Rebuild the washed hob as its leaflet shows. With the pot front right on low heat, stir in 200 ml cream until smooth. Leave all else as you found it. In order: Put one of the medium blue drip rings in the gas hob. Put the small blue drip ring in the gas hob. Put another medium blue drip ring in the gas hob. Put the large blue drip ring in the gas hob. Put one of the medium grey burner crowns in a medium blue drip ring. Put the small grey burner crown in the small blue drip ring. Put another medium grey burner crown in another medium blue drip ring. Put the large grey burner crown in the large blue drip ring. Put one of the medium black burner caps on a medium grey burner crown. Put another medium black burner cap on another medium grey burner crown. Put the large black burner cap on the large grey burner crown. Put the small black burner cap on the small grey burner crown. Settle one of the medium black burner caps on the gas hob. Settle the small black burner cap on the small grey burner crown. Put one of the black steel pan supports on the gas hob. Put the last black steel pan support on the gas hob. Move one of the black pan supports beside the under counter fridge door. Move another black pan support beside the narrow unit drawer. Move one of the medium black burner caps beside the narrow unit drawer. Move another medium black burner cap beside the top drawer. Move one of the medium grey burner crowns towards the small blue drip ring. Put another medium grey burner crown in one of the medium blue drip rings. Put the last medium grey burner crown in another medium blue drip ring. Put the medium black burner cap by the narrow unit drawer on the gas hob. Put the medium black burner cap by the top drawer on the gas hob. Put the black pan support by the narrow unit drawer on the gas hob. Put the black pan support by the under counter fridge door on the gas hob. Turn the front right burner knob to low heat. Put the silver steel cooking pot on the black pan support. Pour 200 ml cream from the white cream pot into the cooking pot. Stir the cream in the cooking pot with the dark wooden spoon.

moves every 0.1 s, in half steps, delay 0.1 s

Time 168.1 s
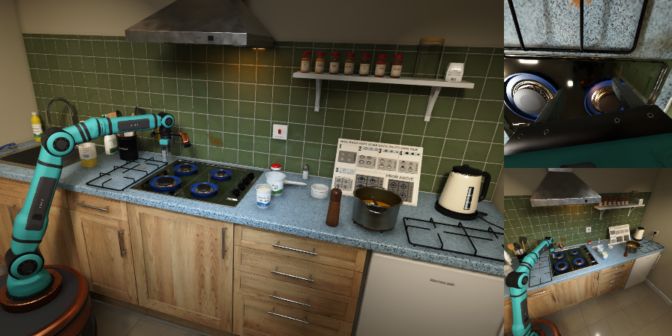C521 R385664702499600500508500600086

R619516542500538498500
R589510531500528498500
R561506521500520498500
R532502512
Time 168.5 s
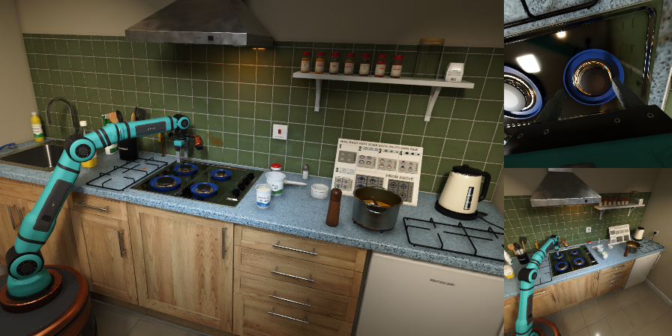C521 R405667708500600500529500596086

hold
R503496503
hold
hold
